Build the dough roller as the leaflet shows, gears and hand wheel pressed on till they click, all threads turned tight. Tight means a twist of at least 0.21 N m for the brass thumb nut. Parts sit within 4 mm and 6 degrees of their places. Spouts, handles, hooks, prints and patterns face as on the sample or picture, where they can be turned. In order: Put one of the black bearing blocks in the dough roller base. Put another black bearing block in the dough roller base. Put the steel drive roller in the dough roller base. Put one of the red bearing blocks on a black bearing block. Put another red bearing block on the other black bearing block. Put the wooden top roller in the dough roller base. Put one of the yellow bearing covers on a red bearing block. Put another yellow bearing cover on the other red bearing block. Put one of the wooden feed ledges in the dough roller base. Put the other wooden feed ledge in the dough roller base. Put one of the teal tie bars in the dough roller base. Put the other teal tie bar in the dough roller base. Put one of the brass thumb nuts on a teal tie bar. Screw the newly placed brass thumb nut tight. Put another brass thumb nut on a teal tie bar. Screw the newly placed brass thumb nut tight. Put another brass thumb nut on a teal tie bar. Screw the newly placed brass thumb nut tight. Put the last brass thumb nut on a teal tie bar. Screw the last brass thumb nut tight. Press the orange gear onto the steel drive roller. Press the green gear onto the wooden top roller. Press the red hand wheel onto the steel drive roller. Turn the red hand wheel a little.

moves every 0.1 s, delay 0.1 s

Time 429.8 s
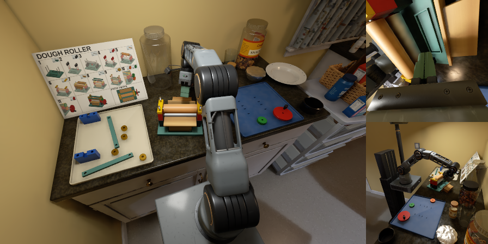C551 R501625390488586451520551584000e520564334

R499501503504498499500
R498502505506496498500
R496503508509494498500
R495503510512492498500
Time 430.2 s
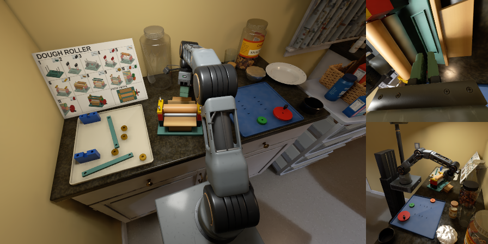C551 R500626392492590456517544588012e520564333

R495502510513491499500
R496502510512492499500
R496503509510493499500
R497502507507495499500
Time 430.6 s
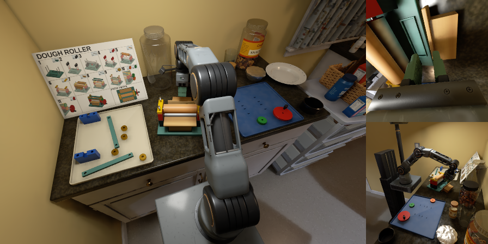C551 R498627397498596472507528596024e518561330

R498501504505497500500
hold
hold
hold
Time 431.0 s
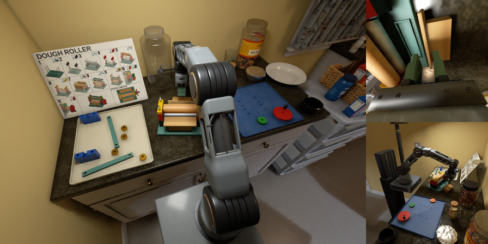C551 R498627398499598478503522598024e517560329

R500505499
R500512497
R500519495
R500522495
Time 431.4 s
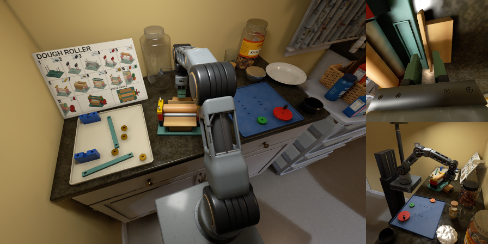C551 R498631397499598478503522598024e517560329

R500519496
R500514497
R500507498
hold
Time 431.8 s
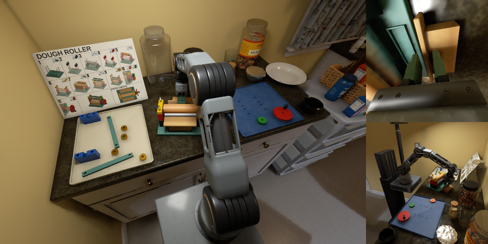C551 R498638396499598478503522598024e517560330

hold
R500500500500501500476
hold
hold
hold
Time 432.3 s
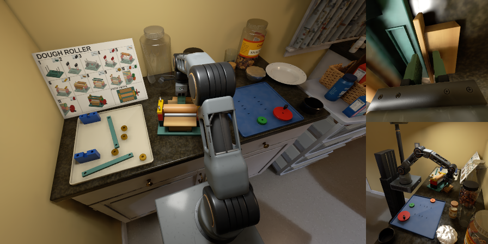C551 R498638396499598478504522598024e517560330

hold
hold
hold
hold
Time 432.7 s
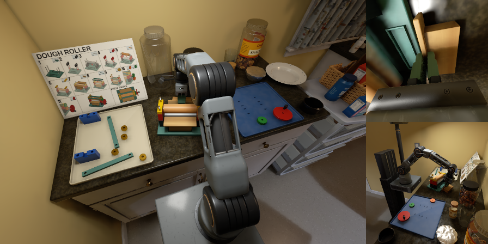C551 R498638396498598478504522598007e517560330

R501493501
R502486502
R506483507501503502500
R512484512501506505500
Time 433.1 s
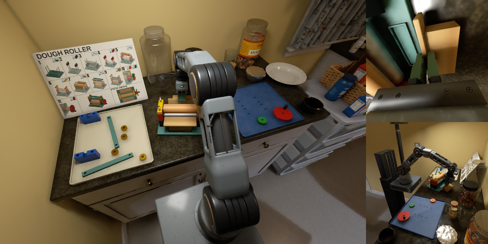C551 R498635396498598478504522598007e517560329

R516486517501510507500
R516488517499514508500
R510492511495515507500
R504496505492515505500
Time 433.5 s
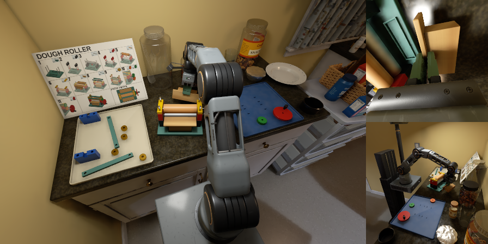C551 R504629403484597479518524595007e522561331

R499498502491515505500
R498498501491515506500
R499499500491515506500
R499499501492516507500
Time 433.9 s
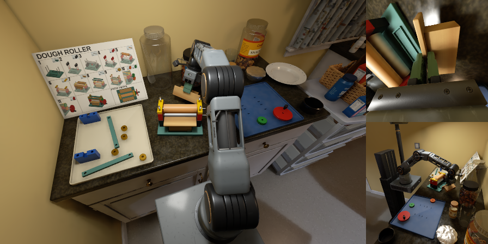C551 R504628404471591471536538585007e525566335

R498498501492516508500
R499498501492515508500
R499498502493515508500
R499498502493515508500
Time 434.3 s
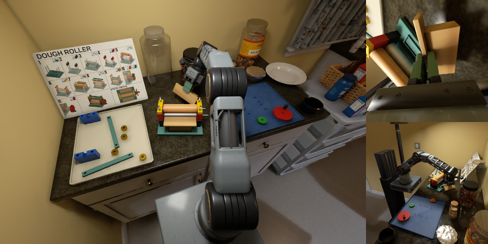C551 R504628404454583469549553569007e528568337

R499498502494515509500
R498498502495515510500
R499498503495515510500
R499498503495515510500
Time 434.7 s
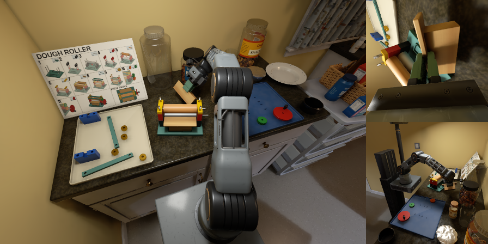C551 R503627405437573475555565552007e532567337

R499498504495515510500
R499499504494514511500
R499500506493512512500
R499502508492510513500
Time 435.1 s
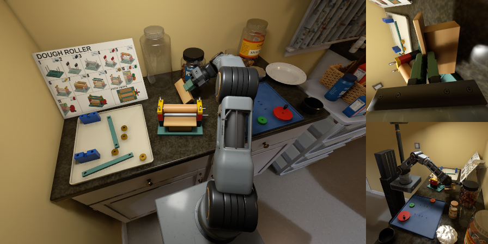C551 R502627407422560484553578534007e535567336

R499503508490508514500
R500505509489507514500
R500505510490506515500
R500505510491505515500
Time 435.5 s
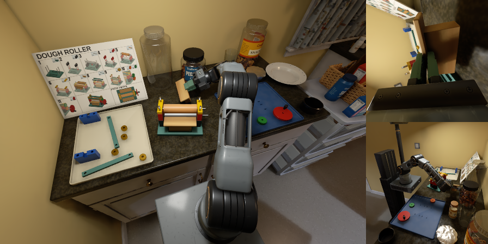C551 R502628411410541486539591516007e538573340

R500504509492504514500
R500503508493504512500
R500502506496503509500
R500501504498502506500
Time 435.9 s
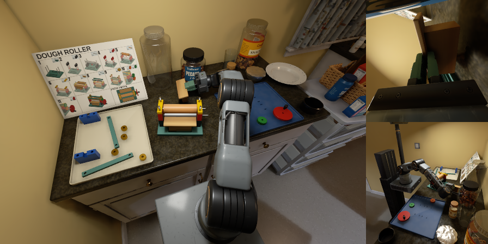C551 R502630414403521488521598504007e540582344

R500501502499501503500
R500500500
hold
hold
R500500500
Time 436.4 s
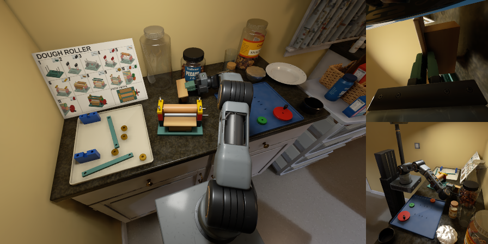C551 R502630415402517489517599502007e540585345

R500502500
R500504500
R500505500
R500505499
R500505499
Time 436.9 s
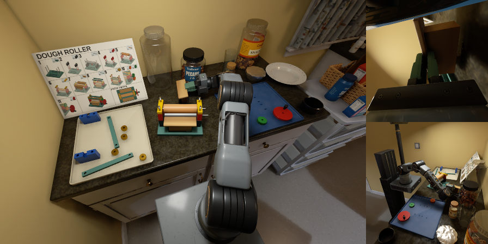C551 R502632415402517489517599502007e540585346

R500504500
R500503500
R500502500
R500502500
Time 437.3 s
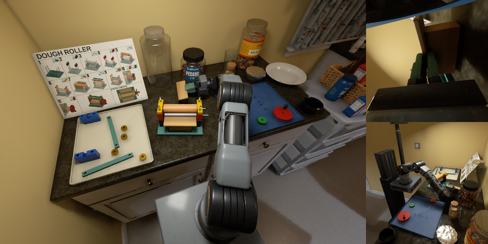C551 R502634415402517489517599502007e541586346

hold
R500500500
hold
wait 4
R500500500500500499523
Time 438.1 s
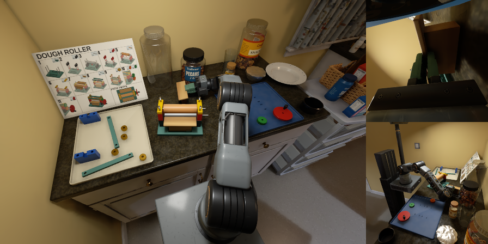C551 R502634415402517489517599502007e541587346

hold
hold
hold
hold
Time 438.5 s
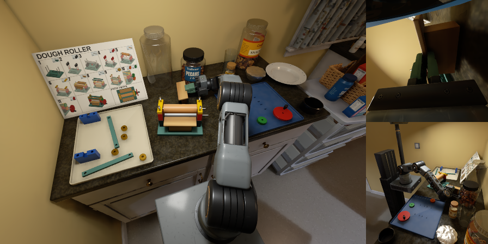C551 R502634415402518489518598502010e541586346

hold
hold
hold
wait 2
R504499500
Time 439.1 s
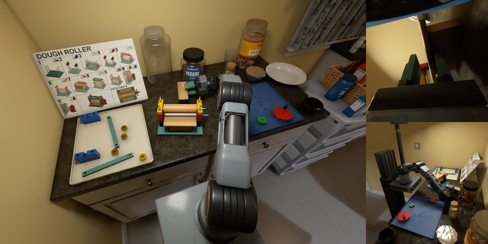C551 R502634415402518489518598502030e541586346

R508498501
R511498501
R513498501
R519494501500500498500
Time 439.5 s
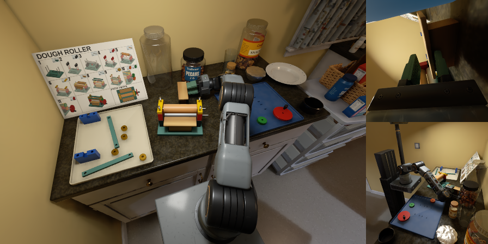C551 R506633415402518489518598502030e542587346

R522491502500500496500
R512488500501500490500
R500488498502500485538
R492491497502500482500
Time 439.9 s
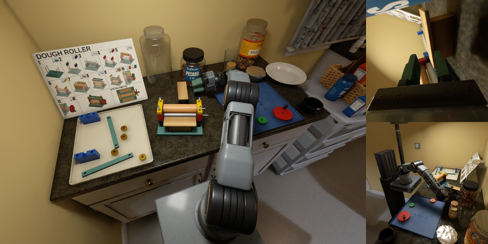C551 R512629416405528490528596503030e544585345

R492498497502500481500
R493501497502499480500
R494501496502499481500
R494501497502500481500
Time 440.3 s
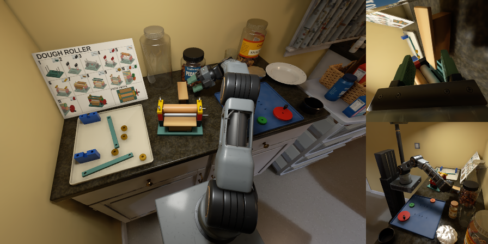C551 R509628414416554491554584506055e540574341

R494501497502500481500
R494500497502500481500
R495500497502500481500
R495500497502500481500
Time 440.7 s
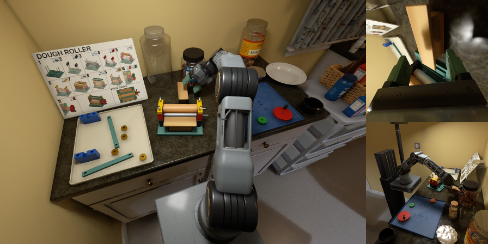C551 R506629413435575493575566508068e535567336

R495499497502500481500
R495498497502500481500
R495497497502500481500
R495496497502500482500
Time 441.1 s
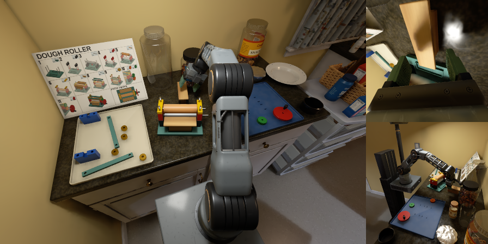C551 R504628412459591496590542510068e529562333

R495496498502500484500
R497497499501500488500
R499499499501500493500
R499500499500500497500
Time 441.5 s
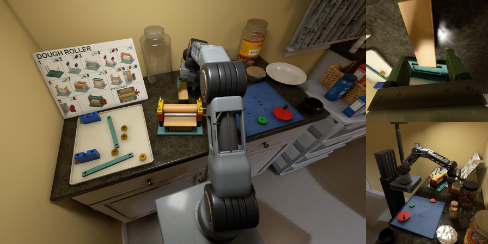C551 R503627411478598498597522510068e524560330

R500499500500500499500
hold
R500500500
R499501499
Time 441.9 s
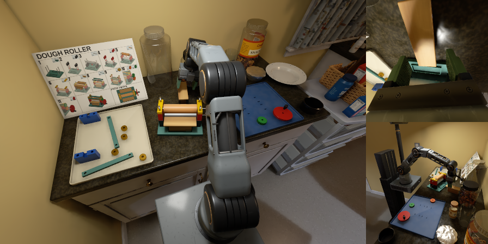C551 R503627411480598498597520510068e523560330

R497505499500501500500
R495511500500502500500
R493518499500502500500
R492523499499502500500
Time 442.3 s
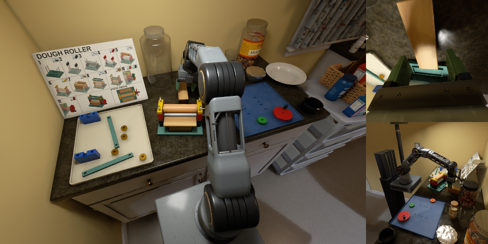C551 R501630411480598499598520509068e522560330

R493521499
R496515500
R499508500
hold
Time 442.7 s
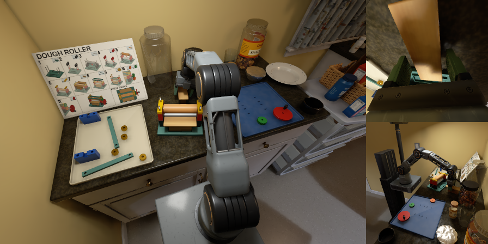C551 R499638410480598498598520507068e521562332

R500500500
R500499500501500500460
R500499500501500500460
R500500500500500500460
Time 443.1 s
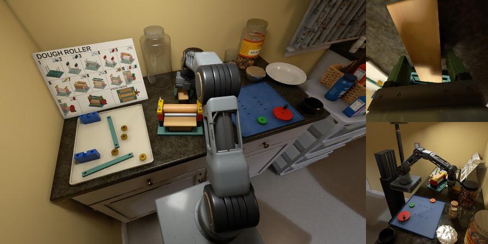C551 R499638410480598499598520507068e521562332

hold
R500500500500500500460
R500500499500500500460
R500500500500500500460
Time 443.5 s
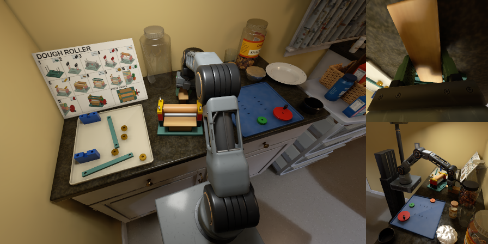C551 R499638410480598499598520507050e521562332

R500500500500500500490
R500500500500500500490
R500500500500500500490
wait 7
R500492500
R500484500500499500500
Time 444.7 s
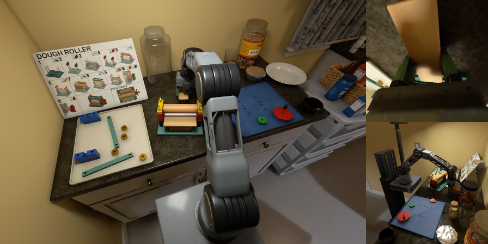C551 R498638410480598499598520507050e521562332

R500477497500495501500
R500477495500490501500
R501481493500486502500
R501488491499483502500
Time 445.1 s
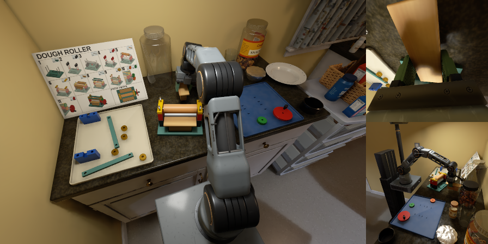C551 R498629409479598497596521517050e521560330

R500492490499482502500
R500493490499481503500
R500495489499481503500
R501496490499481502500
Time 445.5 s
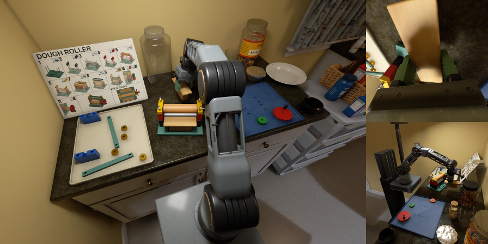C551 R499625404477597489587525542050e522558329

R500498490498481502500
R500499490498482502500
R501500490498482502500
R501499490498481502500
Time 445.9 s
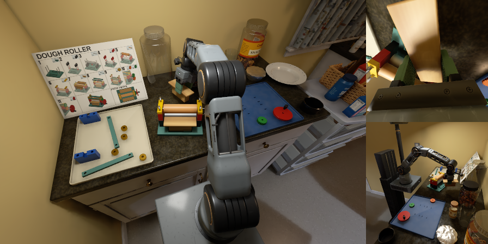C551 R499625400479596481571529564050e522558328

R501499490498481502500
R501499490498482501500
R502499490498482501500
R502500490498481501500
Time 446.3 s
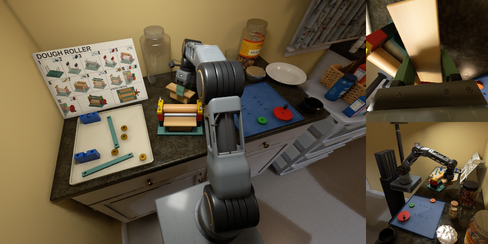C551 R499625396483595472550532580050e521558328

R501500490497481501500
R501500490497482501500
R501500490497482501500
R502501490498482501500
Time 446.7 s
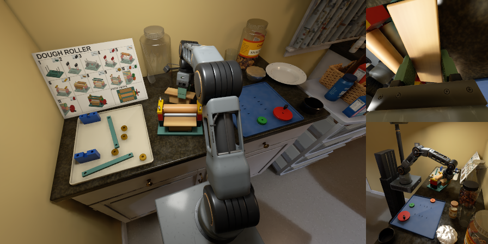C551 R500625391491593465526536590050e520558328

R502501490498482501500
R502502490498484500500
R501506491498490500500
R500508491499496500500
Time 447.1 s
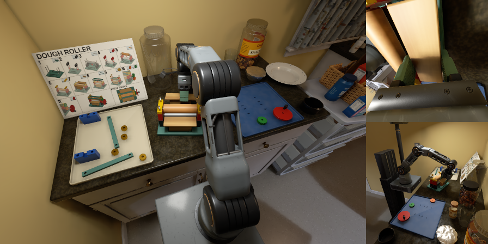C551 R501626387500592461503539592050e518558327

R500506494
hold
R500500500500500500500
hold
hold
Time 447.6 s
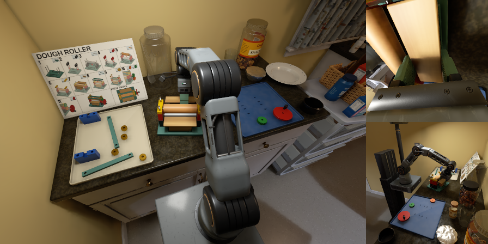C551 R501628385500592460501540592050e518557326

R500502500
R500504499
R500504499
R500504499
R500504499
